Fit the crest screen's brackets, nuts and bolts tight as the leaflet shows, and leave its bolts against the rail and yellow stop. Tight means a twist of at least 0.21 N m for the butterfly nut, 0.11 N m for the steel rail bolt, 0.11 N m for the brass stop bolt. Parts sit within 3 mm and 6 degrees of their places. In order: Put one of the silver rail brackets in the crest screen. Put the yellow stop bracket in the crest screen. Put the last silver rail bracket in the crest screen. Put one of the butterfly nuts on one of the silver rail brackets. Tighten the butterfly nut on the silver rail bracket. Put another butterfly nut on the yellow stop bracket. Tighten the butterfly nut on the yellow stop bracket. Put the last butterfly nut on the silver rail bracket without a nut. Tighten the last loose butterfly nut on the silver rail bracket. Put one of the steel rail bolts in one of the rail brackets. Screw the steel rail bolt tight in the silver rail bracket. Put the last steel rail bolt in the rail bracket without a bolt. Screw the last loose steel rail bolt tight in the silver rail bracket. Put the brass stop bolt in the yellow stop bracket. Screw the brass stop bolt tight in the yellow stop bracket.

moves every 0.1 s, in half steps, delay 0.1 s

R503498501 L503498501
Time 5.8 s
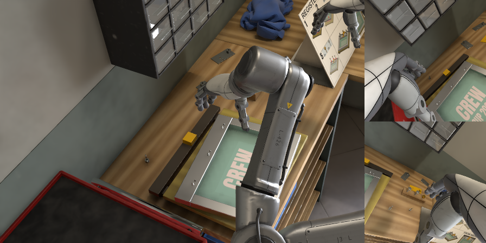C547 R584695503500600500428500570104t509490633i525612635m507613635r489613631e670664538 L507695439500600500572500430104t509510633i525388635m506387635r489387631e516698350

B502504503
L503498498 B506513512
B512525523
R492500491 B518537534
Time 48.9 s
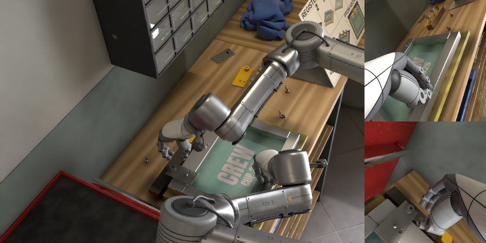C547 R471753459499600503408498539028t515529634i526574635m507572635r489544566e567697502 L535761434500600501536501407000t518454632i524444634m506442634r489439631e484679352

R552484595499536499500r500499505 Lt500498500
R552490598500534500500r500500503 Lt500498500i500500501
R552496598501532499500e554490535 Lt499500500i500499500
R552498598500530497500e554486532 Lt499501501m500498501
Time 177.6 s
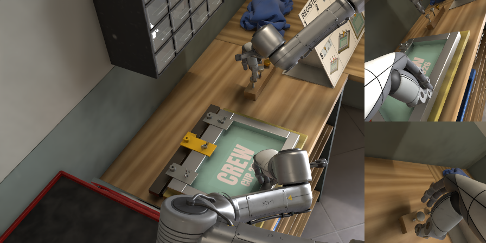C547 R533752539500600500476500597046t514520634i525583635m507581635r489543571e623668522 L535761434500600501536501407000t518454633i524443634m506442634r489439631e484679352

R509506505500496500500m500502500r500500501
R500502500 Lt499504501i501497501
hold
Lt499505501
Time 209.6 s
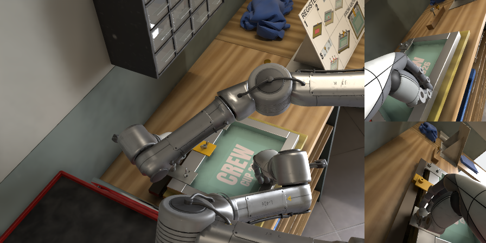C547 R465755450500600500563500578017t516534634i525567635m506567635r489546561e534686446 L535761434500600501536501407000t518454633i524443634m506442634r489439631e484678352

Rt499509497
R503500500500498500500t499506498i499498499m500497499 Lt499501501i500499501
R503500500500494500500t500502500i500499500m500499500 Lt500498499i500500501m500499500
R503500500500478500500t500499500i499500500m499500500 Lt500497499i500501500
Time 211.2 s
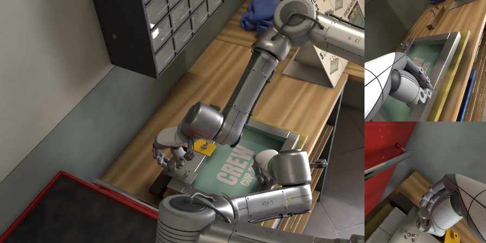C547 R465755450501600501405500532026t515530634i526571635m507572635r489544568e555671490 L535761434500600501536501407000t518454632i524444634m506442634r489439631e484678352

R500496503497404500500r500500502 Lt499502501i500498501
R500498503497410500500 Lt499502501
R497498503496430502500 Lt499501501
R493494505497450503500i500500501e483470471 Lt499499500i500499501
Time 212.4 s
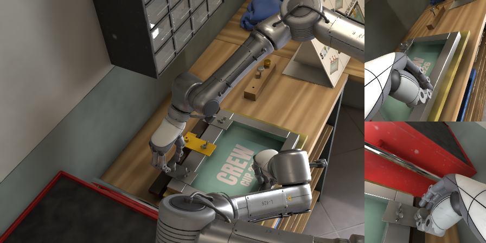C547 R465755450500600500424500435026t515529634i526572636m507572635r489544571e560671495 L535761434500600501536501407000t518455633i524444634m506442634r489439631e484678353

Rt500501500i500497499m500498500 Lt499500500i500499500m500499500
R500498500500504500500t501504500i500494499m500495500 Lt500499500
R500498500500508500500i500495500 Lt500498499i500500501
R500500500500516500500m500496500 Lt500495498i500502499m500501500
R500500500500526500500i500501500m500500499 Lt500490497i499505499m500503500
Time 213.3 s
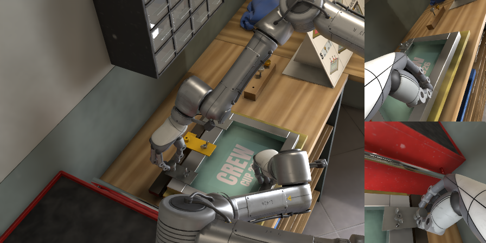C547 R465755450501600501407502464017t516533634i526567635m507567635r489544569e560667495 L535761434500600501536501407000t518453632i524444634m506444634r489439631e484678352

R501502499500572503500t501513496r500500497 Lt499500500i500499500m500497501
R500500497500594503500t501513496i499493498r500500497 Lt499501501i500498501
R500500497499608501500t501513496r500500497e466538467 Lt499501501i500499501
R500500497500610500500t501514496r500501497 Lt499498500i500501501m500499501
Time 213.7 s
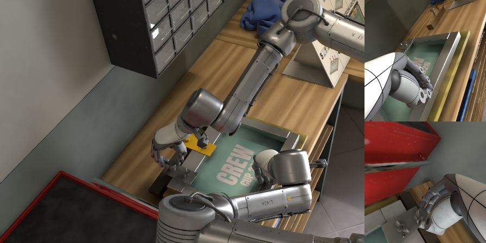C547 R465755450500600500402500522017t516533634i526566635m507566634r489544565e558676494 L535761434500600501536501407000t518453632i524443634m506443634r489439631e484678352

R500500497501610499500t501514496r500501497 Lt499499500i500500501
R500500497501610499500t501514496r500501497e437516420 Lt499501500i500499500
R500500497503608497500t501514496r500501498 Lt499502501i500498501m500498501
R500500497503608497500t501514496e439514400 Lt499503501i500497501
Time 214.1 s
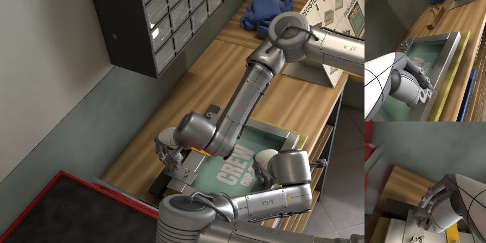C547 R465755450499600499449501586017t516533634i526566635m507566634r489545561e546680479 L535761434500600501536501407000t518454632i524444634m506442634r489439631e484678353

R501500499503610497500t501515496r500502499
R500500500501610499500t501514496e453530391 Lt499504501
R500502500501604499500t501514496 Li501497501
R500502500501598499500t501515496e463524376 Lt499504501m500498501
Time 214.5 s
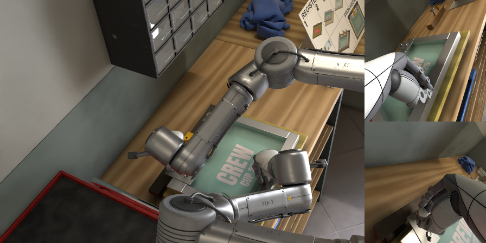C547 R465755450499600499526501597017t516533634i526566635m507566634r489547560e537685458 L535761434500600501536501407000t518455633i524443634m506442634r489439631e484678353

R503502497500570497500t501514496 Lt499503501
R503500497500532497500t501514496 Lt499499500i500499500m500499500
Rt500513496m499492497 Lt500496499i500501500m501500500
Rt500513496 Lt500495499i500502500m500501500
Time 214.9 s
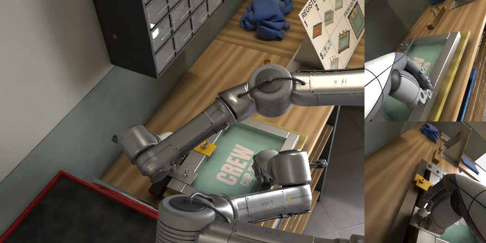C547 R465755450500600501563500578017t516534634i526566635m507567635r489547560e534687445 L535761434500600501536501407000t518455633i524443634m506442634r489439631e484678353

Rt500512496 Lt500492498i499504499
R506500500497496500500t500506499i499497499m500496499 Lt500493498
R506500500497492500500t500499500i500501500m501500500 Lt500496498i500502499
R503502500499466499500m501501500 Lt499499499i500501500m500499500
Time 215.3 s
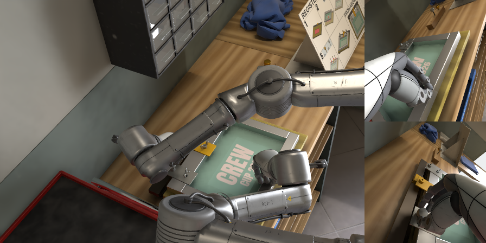C547 R465755450499600501561500579017t516533634i526567635m506567635r489547560e534687447 L535761434500600501536501407000t518454633i524443634m506443634r489439631e484678352

R503502500499432499500e515470570 Lt499501500i500499501m500498501
R504500501499410499500t500499500i500501500m500501500
R504498501499404499500t500498500m500501500 Lt500497499i500501500m500499500
R503500500499404499500t500498500i500502500m500502500e536468583 Lt500496499
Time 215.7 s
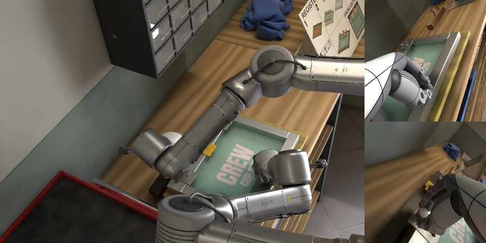C547 R465755450500600501513499599021t516532634i526568635m507569635r489547560e539679464 L535761434500600501536501407000t518455633i524444634m506442634r489439631e484678352

R503500500497404500500 Lt500496499
R504500501497402500500i500502500r500498504 Lt500496499
R503498503497404500500t500499500i500502500m500501500r500497507e548480578 Lt500495498m500501500
R501500501497404500500r500497507 Lt500495499
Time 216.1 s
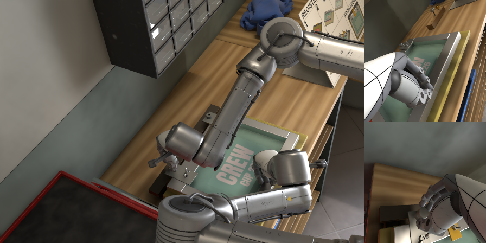C547 R465755450500600501444499583024t515530634i526570635m507571635r489546562e548673481 L535761434500600501536501407000t518455632i524444634m506442634r489439631e484678352

R500500503497402500500m500501500r500499506e550490567 Lt500495499
R500502503497402500500r500500504 Lt500495499
R500498503497404500500r500500503 Lt500497499m500499500
R500500503497406500500e530480529 Lt499499500i500499500m500499501
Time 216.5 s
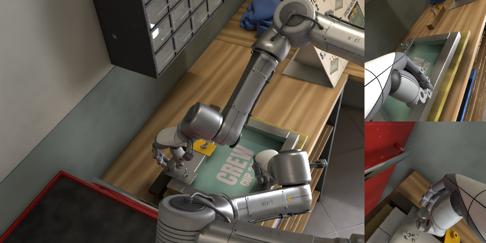C547 R465755450501600501403501525026t515530634i526572635m507572635r489544570e558671493 L535761434500600501536501407000t518454633i524443634m506442634r489439631e484678352

R500500503497406500500 Lt499501500m500498501
R499498504496418502500 Lt499502501i500498501
R495494506496438502500e483452468
R495494503499452501500e489496485 Lt500498499i500501500m500500501
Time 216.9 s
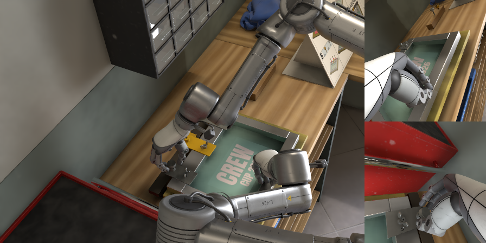C547 R466756450501600501408501461026t515530634i526572635m507572635r489544571e558661491 L535761434500600501536501407000t518454633i524443634m506442634r489439631e484678353

R499496499500456500500e504554514 Lt500497499
R501498499500460500500 Lt500498499
R501500501499476499500 Lt500497499
Lt500496499
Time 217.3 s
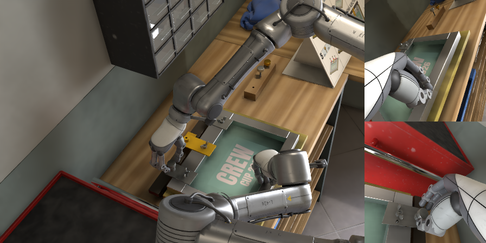C547 R465755450500600500424500436026t515530634i526572635m507572635r489544571e559670494 L535761434500600501536501407000t518455632i524444634m506443634r489439631e484678352

Lt500495499i500501500
R501498499 Lt500495499
Rt500501500i500498500m500498500 Lt500496499
R501500501500504500500t501503500i500496500m500495500 Lt500498499i500501500
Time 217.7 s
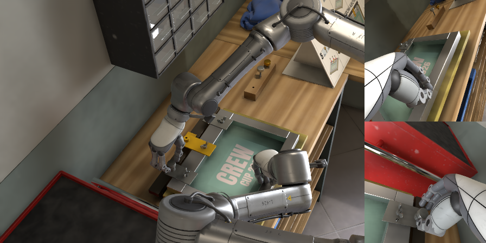C547 R465755450500600500424500435026t515530634i526572635m507572635r489544571e559671494 L535761434500600501536501407000t518454633i524443634m506442634r489439631e484678353

R500500500500510500500i500496500 Lt499500500i500499500m500499500
R500500500500518500500t500503500i500496500m500495500e498486496 Li500498501m500498501
R500500500501528501500t500501500i499500500m500500499 Li500499501
R503500500501540501500t500507498i499498499m500498498r500500499e498472493 Lt500496499i500501500m500499500
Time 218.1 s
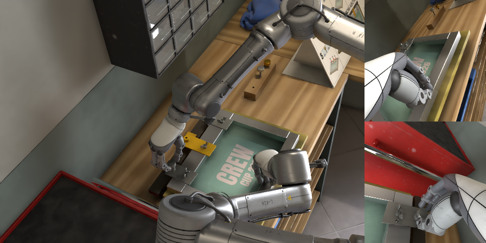C547 R465755450501600500418501443020t515531634i526567635m507567636r489544571e559666493 L535761434500600501536501407000t518455632i524443634m506442634r489439631e484678353

R504500498500548500500t501513496i499495498m500495497r500500497e509512511 Lt500494499i500502500m501500500
R503502497499552501500t501514496i499494498m500494498e516556527 Lt500495499i500501500
R501502499499562501500t501513497i499493498m499493498r500500497 Lt500497499
R501500499499582501500t500512497r500500497 Lt499499499i500499500m500499500
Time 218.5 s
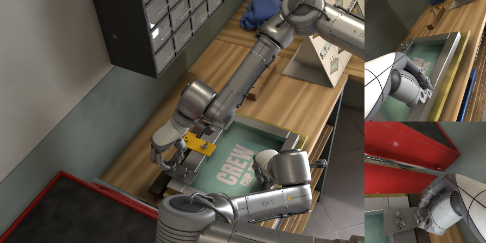C547 R465755450501600501405501470017t516534633i526567635m507567634r489544568e561669496 L535761434500600501536501407000t518454633i524443634m507442634r489439631e484678352

R501500499500600500500t500512497r500500497 Lt499501500m500499501
R500500497500608500500t500512496r500500497e458532457 Li500498501m500498501
R500500497501610501500t500513496i499493498m500493497r500501497 Lt500499500i500500501m500499501
R500500500503610500500t500513496r500501497e438518426 Lt500494498i500502499m499500500
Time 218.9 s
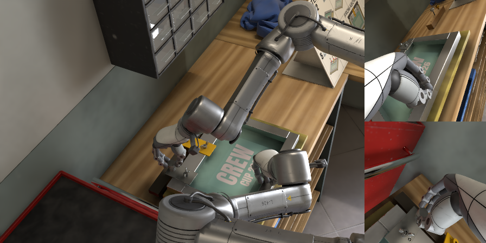C547 R465755450500600499407501537017t516534634i526567635m506567634r489544565e557678493 L535761434500600501536501407000t518455632i524443634m507442634r489439631e484678352

R500500500501608499500t500513496r500501497 Lt500493498i500502499m500501500
R501500499503608497500t500513496m500494498r500501498 Lt500494498
R501500499503610497500t500514496e442512397 Lt500493498
R501500499501610499500t500514496r499502499 Lt500494498
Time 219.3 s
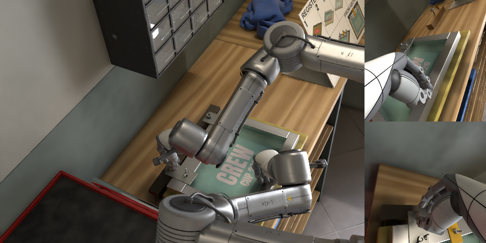C547 R465755450499600499473501596016t516533633i526566635m506566634r489545561e543683472 L535761434500600501536501407000t518454632i524443633m507443634r489439631e484678352

R503500500501608499500t500514496 Lt500494498
R503500500500602497500t500514496e458514382 Lt500495499
R503502500500592497500t500514496e463506373 Lt500496499i500502500m500499500
R503500497500560497500t499514496 Lt500497499
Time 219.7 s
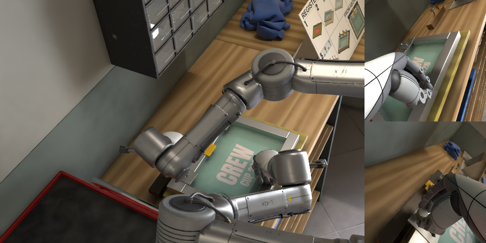C547 R465755450499600500548500588017t516534634i526566635m506566635r488547560e535686450 L535761434500600501536501407000t518454632i524443634m507443634r489439631e484678353

R504500498t499513496m500493497 Lt499499500i500501501m500498501
Rt499512496 Lt499500500i500500501
Rt499512496 Lt499500500
Rt499510497i499495499m500494498 Lt499502501i500497501
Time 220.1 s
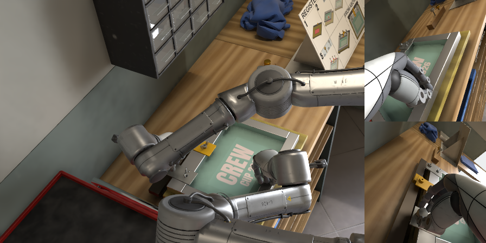C547 R465755450500600500563500578016t516534633i526566635m506567635r488547560e534687445 L535761434500600501536501407000t518455633i524444634m507442634r489439631e484678353

R504500498500496500500t500504499i500498499m500498499 Lm500498501
R504500498500486500500t500499500i500501500m500501500 Lt499503501
R503500500499456499500 Li501497501
R501500501499424499500t500499500i500501500m500501500 Lt499504501
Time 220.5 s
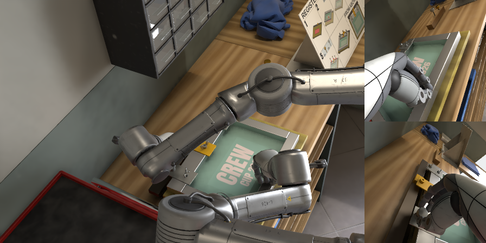C547 R465755450500600501555499583019t516533633i526568635m506568635r488547560e535685451 L535761434500600501536501407000t518454633i524444634m506442634r489439631e484678353

R503500503499406501500t500499500m500501500
R504500501497402500500t500498500i500502500m500502500 Lt499502501i500498501
R504500501499404499500 Lt500499500i500499501m500499501
R501500501499404499500i500501500 Lt500498499i500500501
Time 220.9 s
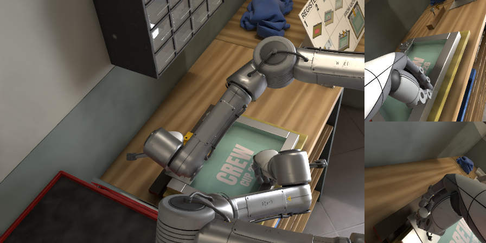C547 R465755450500600501490499599022t515531633i526570635m506570635r488547560e542679471 L535761434500600501536501407000t518455633i524444634m506442634r489439631e484678353

R501500501497402500500i500501500m500501500r500498505 Lt500498499
R501500501497404500500t500499500m501501500r501497507e546466571 Lt499499500i500499500
R501500501497404500500i499502500m501501500r501497507 Lt499500500i500498500
R501498501497404500500r500499506e550482564
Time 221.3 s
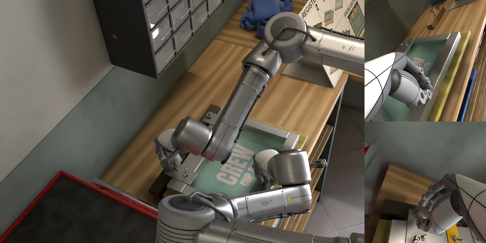C547 R465755450501600501426500568024t515530633i526571635m507571635r489544566e551673486 L535761434500600501536501407000t518455633i524444634m506442634r489439631e484678353

R500498503496404502500m500501500 Lt500499500
R500498503496402502500r500500503e539486543 Lt500496499i500501500m500501500
R500500503497404500500 Lt500491497i499504499m500502500
R500500503497408500500e503448494 Lt500491497
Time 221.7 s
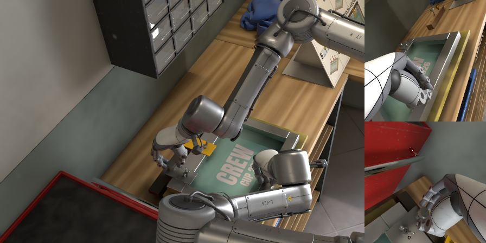C547 R466755450501600501400501501026t515530633i525572635m507572635r489544571e559669495 L535761434500600501536501407000t518455632i524444634m506442634r489439631e484678353

R497498503496424502500 Lt500492497i500503499
R493492505497446503500m500499500e481458467 Lt500494498i500502499m500499500
R495494503499456501500e493512493 Lt500496499i500501500
R500498500500458500500e504564520 Lt500498500i500500501m500498501
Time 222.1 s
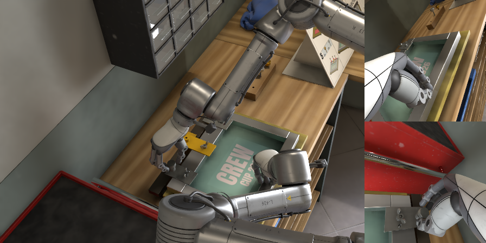C547 R465755450500600501411500455026t515530633i525572635m507572635r489544571e558660491 L535761434500600501536501407000t518454632i524444633m506444634r489439631e484678353

R503496500500464500500 Lt500497499i500501500
R503500500499480499500t500499500 Lt500497499
Lt499499500i500499501
Lt499499500
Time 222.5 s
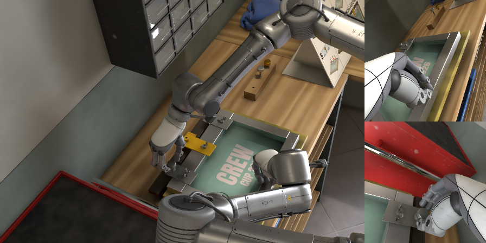C547 R465755450500600500424500435026t515530633i525572635m507572635r489544571e559670494 L535761434500600501536501407000t518454632i524444634m506443634r489439631e484678352

Lt500498500
R501500501500502500500t500501500i500498500m500497500 Lt499499500
R501500501500506500500t500503500i500496500m500496500 Lt499501501i500498501m500498501
R500498500501510501500m500496500 Lt499502501i501497501
